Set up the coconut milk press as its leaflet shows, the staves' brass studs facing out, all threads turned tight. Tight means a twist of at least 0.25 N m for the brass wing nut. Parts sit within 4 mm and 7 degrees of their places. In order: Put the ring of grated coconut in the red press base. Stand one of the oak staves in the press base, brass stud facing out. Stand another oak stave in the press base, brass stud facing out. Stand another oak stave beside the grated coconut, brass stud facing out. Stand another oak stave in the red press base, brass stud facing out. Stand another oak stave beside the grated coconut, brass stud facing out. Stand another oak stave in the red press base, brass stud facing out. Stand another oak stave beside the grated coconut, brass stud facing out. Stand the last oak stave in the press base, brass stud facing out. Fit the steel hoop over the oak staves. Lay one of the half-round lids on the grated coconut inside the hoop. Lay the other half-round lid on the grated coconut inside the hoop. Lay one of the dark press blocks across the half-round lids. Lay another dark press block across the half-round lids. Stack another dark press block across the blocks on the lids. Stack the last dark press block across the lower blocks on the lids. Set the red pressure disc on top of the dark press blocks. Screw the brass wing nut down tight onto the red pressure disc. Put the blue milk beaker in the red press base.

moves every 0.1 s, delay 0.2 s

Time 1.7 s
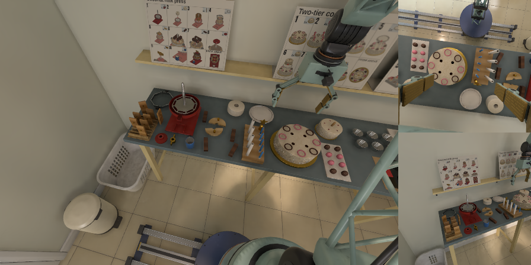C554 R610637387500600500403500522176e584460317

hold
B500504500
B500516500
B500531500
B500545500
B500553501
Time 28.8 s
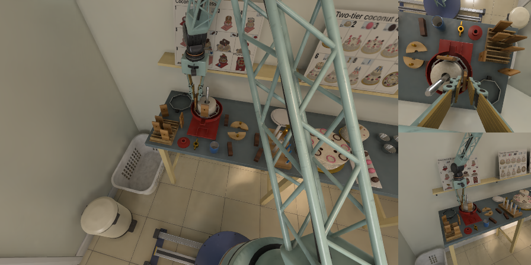C554 R496663438501600501403500523022e519495356

R500481499
R494483497
R486484494500500500503
R477491487499499500500
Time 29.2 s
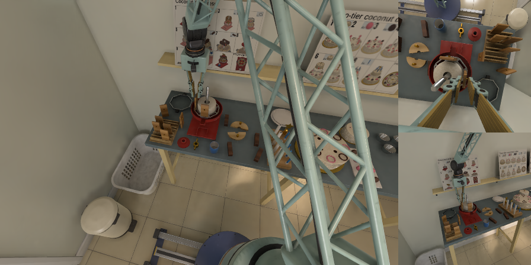C554 R496655438500600501403500523022e519491352

R470500478499499500503
R466514472
R466526468
R471537471
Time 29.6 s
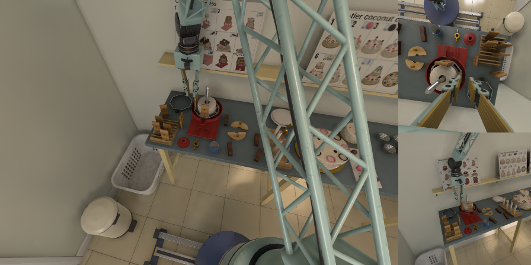C554 R486653431500600500402500522026e512489348

R478542477
R487537485
R495527493
R499514498
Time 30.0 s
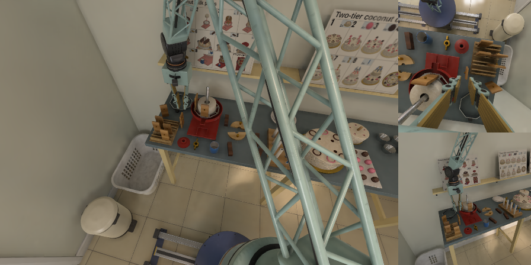C554 R474669420501600501402501522026e503495350

hold
hold
hold
R500501501
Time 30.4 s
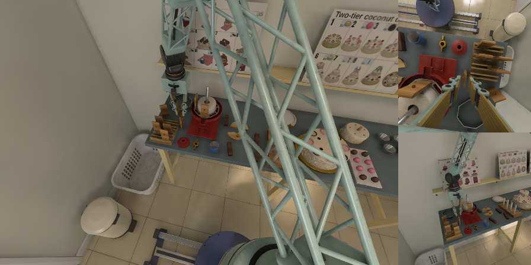C554 R474674419501600500402501522026e503497351

R500504501500499500500
R501508501
R501513501
R500517501500500501500
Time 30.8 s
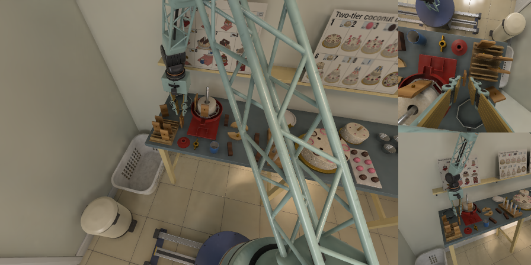C554 R474675419500600500402500521026e502498352

R500516500
R500513500
R500507500
R500504500500500500474
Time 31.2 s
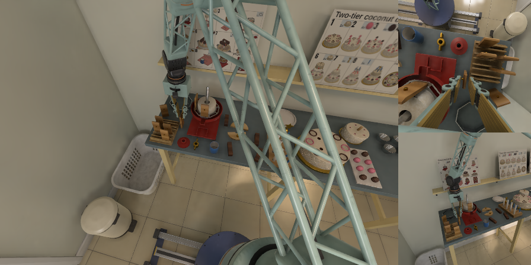C554 R474682419500600500402500521026e502502355

hold
hold
hold
hold
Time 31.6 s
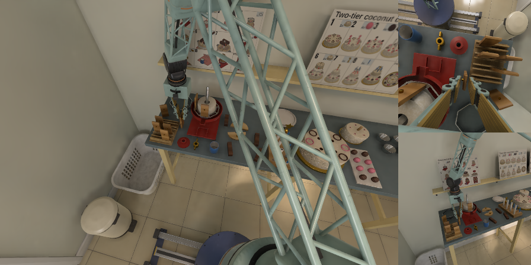C554 R474683419500600500402500521014e502503355

hold
R500499500
R500493500
R500484500
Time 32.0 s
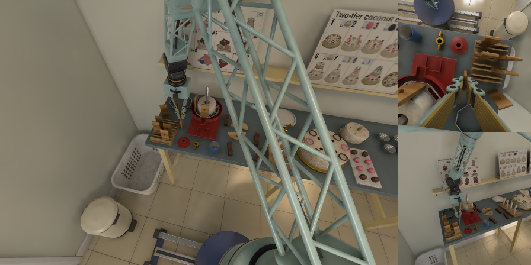C554 R474683419500600500402500521009e502503355

R502471499
R504459498
R510449497
R516444497499500499500
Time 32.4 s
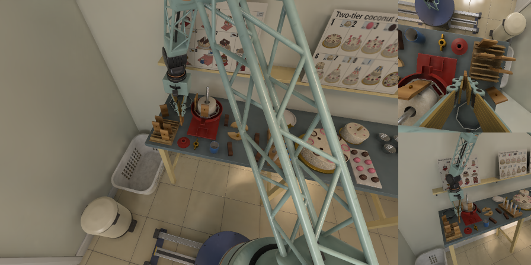C554 R475672419499600501402499521009e504495350

R523443498
R528445499
R534449501498501499500
R539454503
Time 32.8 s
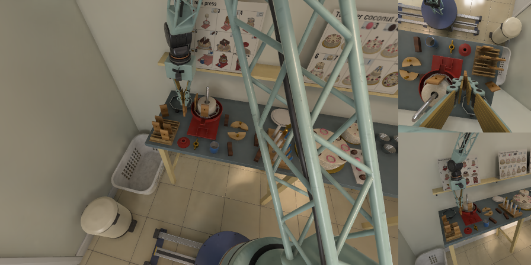C554 R483648418500600501402499521009e513480339

R543462505499501499500
R546471506
R551482509
R556492512
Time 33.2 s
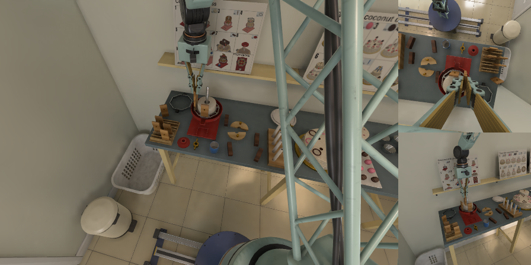C554 R501632419499600500403499522009e526471333

R556509515
R551525516
R539540517
R526548515
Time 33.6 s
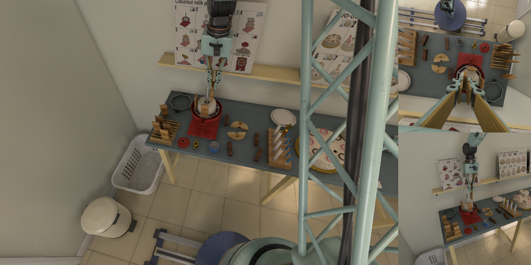C554 R523634425499600499403499522009e538472337

R511546511
R500538507
R494527504
R493518503
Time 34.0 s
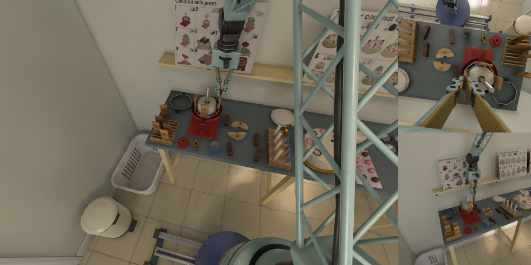C554 R530652430500600499403500522009e540483349

R496509500
hold
hold
hold
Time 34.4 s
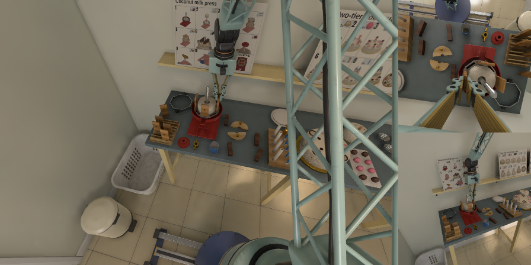C554 R528657430501600500403501522009e538485351

hold
R499502501500501501500
R499504501
R500506501
R500506500
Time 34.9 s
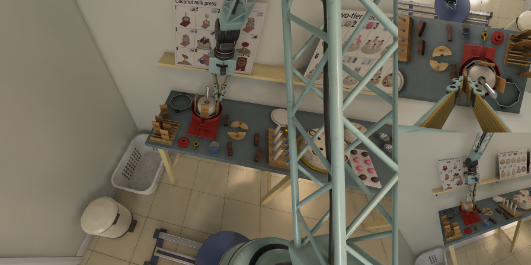C554 R528657431500600500403500523009e538486352

R500506500
R500506500
R500506500
R500506500
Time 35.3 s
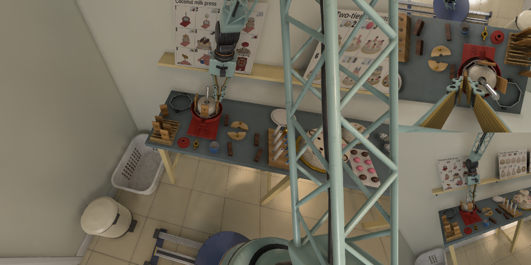C554 R528660431500600500403500523009e538487353

R500506500
R500504500
hold
hold
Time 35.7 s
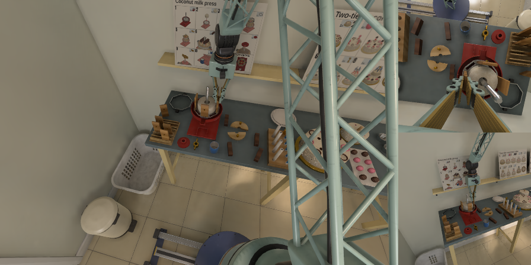C554 R528662431500600500403500523009e538489354

R500500500500500500513
hold
hold
hold
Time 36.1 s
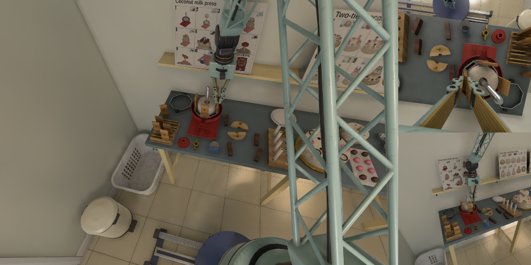C554 R528662431500600500403500523014e538489354

R500498500
R500491500
R500483499
R500477498
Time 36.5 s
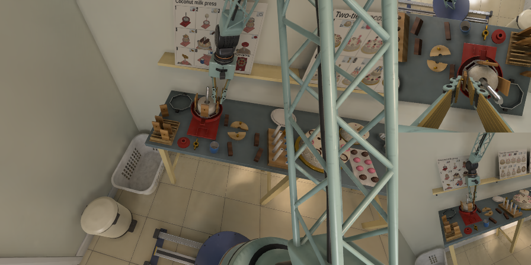C554 R528662431500600500403500523022e538488353

R498476494500500500503
R492475485
R483476475498500500513
R467482469495500501500
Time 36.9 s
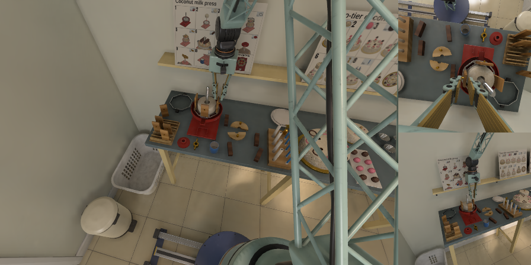C554 R527652429500600500403499523022e538481346

R453490469490500502511
R443499472486499503500
R439506476484499504510
R437512479483500504500
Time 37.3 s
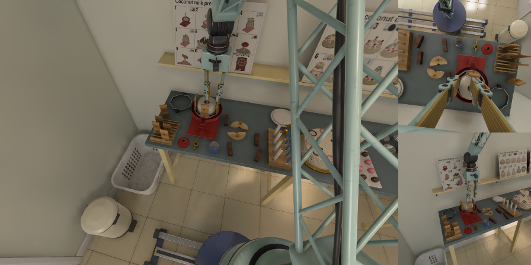C554 R512646417498600493403500523045e530478342

R437516480484500504507
R438520482486500505500
R439523482487500505500
R440526482490500504500
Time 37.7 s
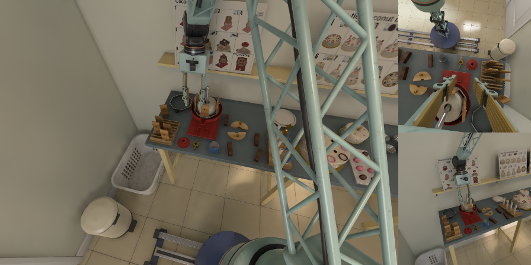C554 R487650408495596472403502522060e515490350

R442530482493500503500
R449531480497501503500
R459531482
R475526486
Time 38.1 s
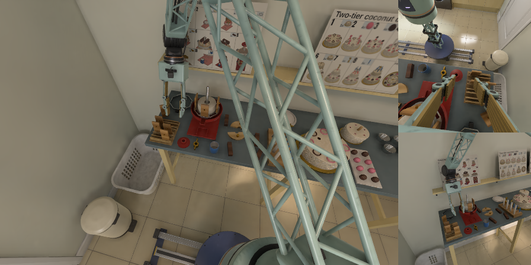C554 R463661400493592460402502522060e500503355

R489519491
R497510497
R500503499
hold
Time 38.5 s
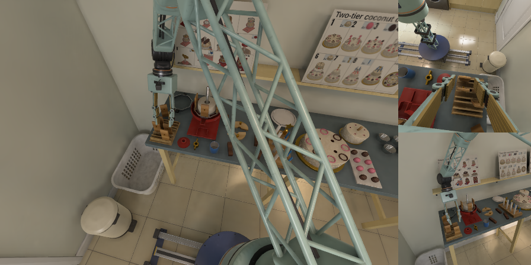C554 R454670395492591460403501522060e495507356

hold
hold
R499506498
R498512495
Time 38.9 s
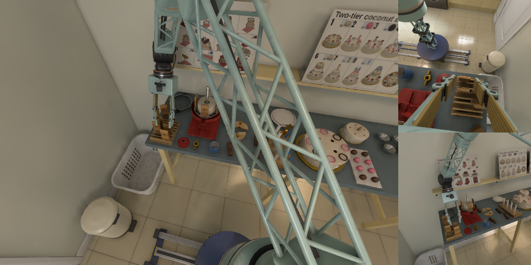C554 R454671395491591461403500523060e496507356

R498518493
R498519492
R498519492
R498516493
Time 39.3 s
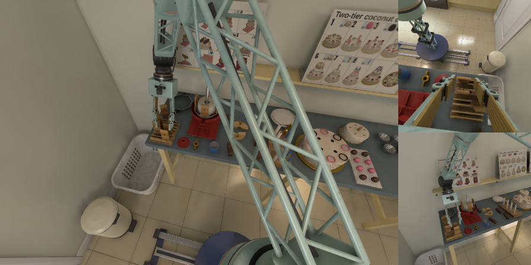C554 R453676393491591460403500523060e494510357

R499509496
R500504498500500500469
hold
hold
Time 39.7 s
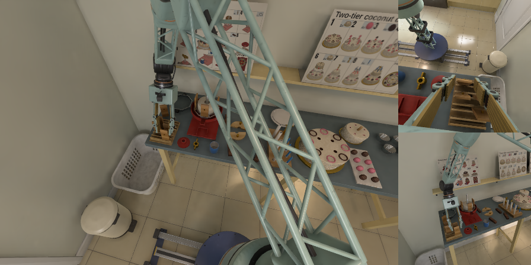C554 R452682391491591460403500523061e493512358

hold
hold
hold
R500498500
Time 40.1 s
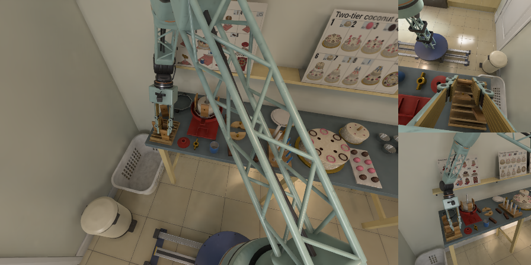C554 R452682390491591460403500523042e493512358

R500493500
R500485500
R501476500
R502468500
R504456501
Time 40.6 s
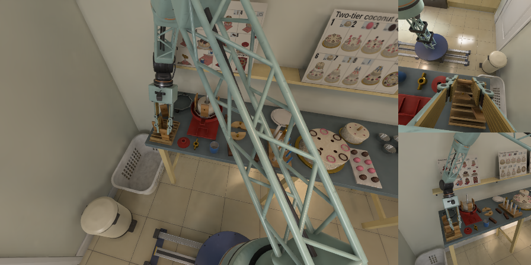C554 R452678390491591461403500523042e494508356

R507446502499498501500
R512439505500488505500
R516439508502477509500
R519441512506468511500
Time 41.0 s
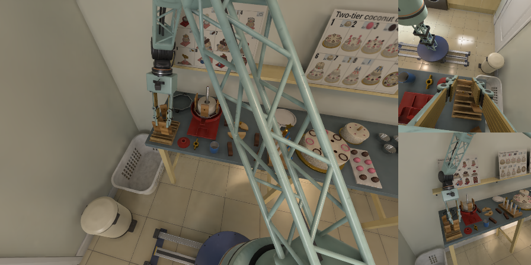C554 R455658391490592461402498520042e500494348

R522444515510462512500
R524450518514458511500
R525457521517457509500
R526465524518456506500
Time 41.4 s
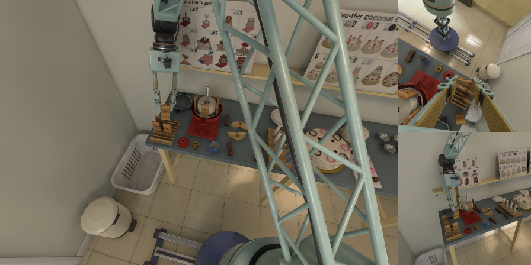C554 R463634396491594468406482472042e509479337

R527472525518456503500
R528480527518455500500
R529484528518455498500
R529491530518455495500
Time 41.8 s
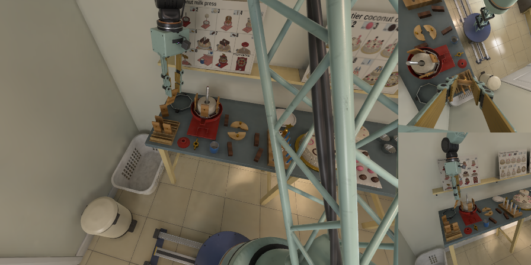C554 R474620406496599489444488418042e516468325

R530496532517455493500
R531502535516455490500
R532507536516455488500
R532514537515456486500
